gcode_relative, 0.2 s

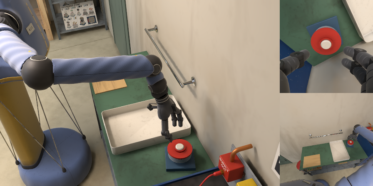R 874 -588 202, 24 -9 -97, 41 91 1, 75, tips 0 -50 176, 15 48 178, -15 48 178. Base. Camera 784 -1606 1281, -4 77 -64, 100 -1 -7

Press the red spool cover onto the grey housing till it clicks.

M2
